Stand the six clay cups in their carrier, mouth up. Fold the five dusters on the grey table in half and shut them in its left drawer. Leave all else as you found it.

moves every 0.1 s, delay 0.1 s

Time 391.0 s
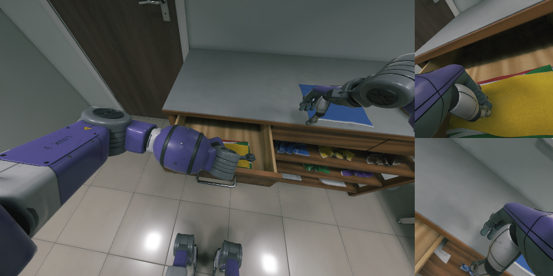C556 R584585333500600501512499599050t515515624i521579625m504580625r487580621e621532244 L512629318510599508529505404000t515457624i522448626m505450625r487449622e442565300 E508556

Lt500496499i500503499
L500499500
L500494501500502501500t500497499e500493504
L500489502500503501500
L500486503499504501500
L499484504498504501500
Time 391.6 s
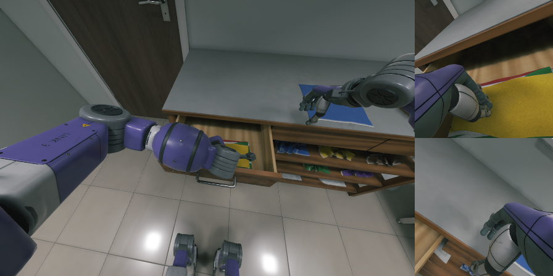C556 R584585333500600501512499599050t515515624i521579625m504580625r487580621e621532244 L512626318510599508527505404000t515457624i522448626m504450625r487449622e441563301 E508556

L499482504498504502500
L499481504499505502500
L499481505499506502500t500500499i500500499m500498500r500498500e495483507
L498480506499508502500t500502500i500499500m500497500
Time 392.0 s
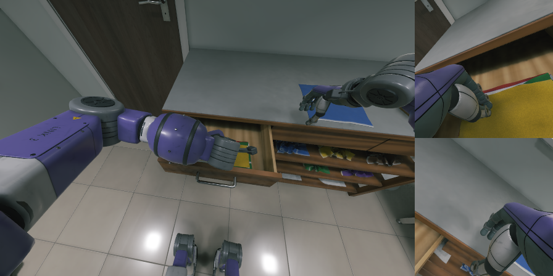C556 R584585333500600501512499599050t515515624i521579625m504580625r487580621e621532244 L511619319508600505521504402000t515457624i522448626m504450625r487449622e439558303 E508556

L496478507499509503500t500509500i501492500m500491500r500492500
L495475508499509503500t500505500i499497500m500496500r500497500
L493475509499509503500t500508500i499493500m500493500r500493500
L492473510499509503500t500503500i499498500m500497500r500497500
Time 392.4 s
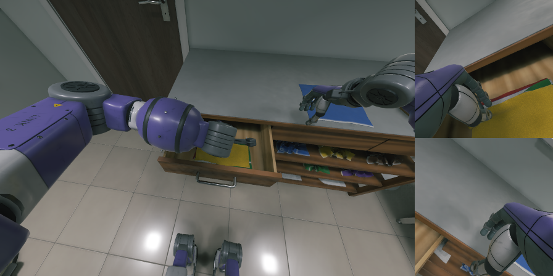C556 R584585333500600501512499599050t515515624i521579625m504580625r487580621e621532244 L510610322505600503509503400005t515463624i522443626m504444625r487443622e436550305 E508556

L491472510499509503500t500507500i500493500m500492500r500492500e486475503
L492474510499508503500t500510500i500490499m500489500r500491500
L495483507500505502500r500491500
hold
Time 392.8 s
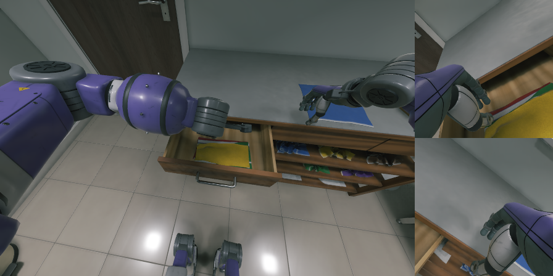C556 R584585333500600501512499599050t515515624i521579625m504580625r487580621e621532244 L506599326501600502496502400020t515471624i521436625m504436625r487435622e430541306 E508556

hold
hold
L497494509500503500500t500503500i500498500m500498500r500497500
L494488518500505500500t500503500i500497500m500497500
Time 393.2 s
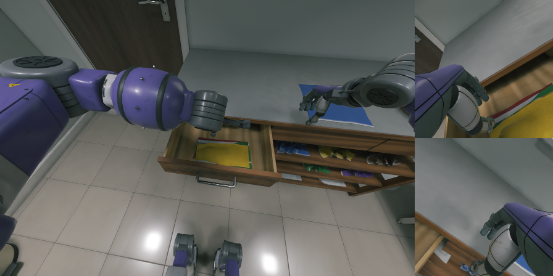C556 R584585333500600501512499599050t515515624i521579625m504580625r487580621e621532244 L506597327500600502494502400031t515476624i521430625m504430625r487430622e429540306 E508556

L492485522500506500500t500504500i500496500m500496500r500496500
L492485522499506500500
L493485522499506500500t501505500i500496500m500496500r500496500
L493485523500505499500t501503500e489488497
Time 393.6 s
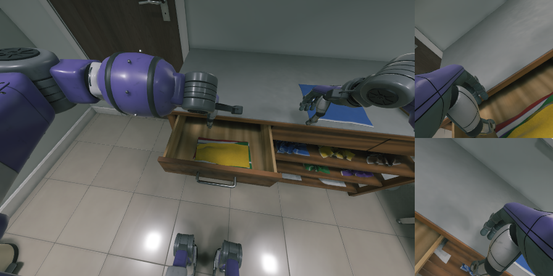C556 R584585333500600501512499599050t515515624i521579625m504580625r487580621e621532244 L503591335500600501486501401038t514480624i521427625m504426625r487426622e424536305 E508556

L493485523500506499500t500505500i500495500m500495500r500495500e490488497
L493486521500506500500e493488498
L496491513
L498496505
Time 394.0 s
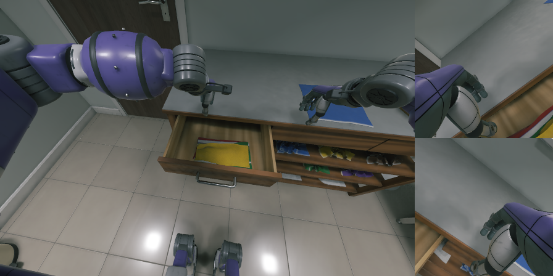C556 R584585333500600501512499599050t515515624i521579625m504580625r487580621e621532244 L500585344500600501478501403048t515485624i522421625m504421625r487421622e420531304 E508556

hold
hold
L498509489500499499500t500496500i499502500m500503500r500503500
L496517478500498498500m500501500r500506500
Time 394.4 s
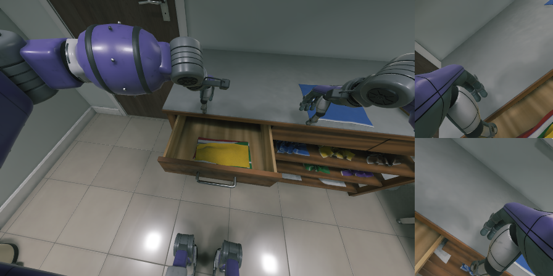C556 R584584333500600501512499599050t515515624i521579625m504580625r487580621e621532244 L499584346500600501477501403050t515485624i522421625m504420625r487420622e419530304 E508556

L495521473500498498500t501486498i500507500m500504499
L495520475501498498500t500497500i500504500m500504500
L496521478501497498500t500498500i500504500m500505500r500505500
L496522479500497498500t500497501i500505500m500506500r500505500
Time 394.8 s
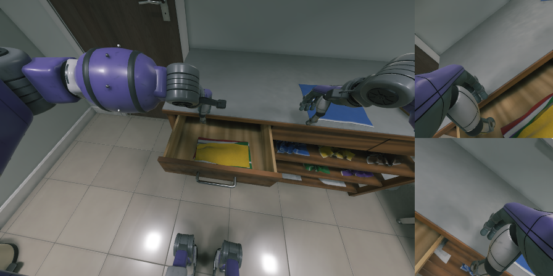C556 R584584333500600501512499599050t515515624i521579625m504580625r487580621e621532244 L498592336503600502480502402036t515476623i521426625m504425625r487426622e416535302 E508556

L496522481500498498500t500493501i500509501m500510500r500505500e496512495
L497522483500498498500t500496500i500502500m500501500r500503500e498511496
L498522485500498498500t500501500i500500501m500501500r500502500
L498524487500498499500t500497500i500504500m500504500r500505500
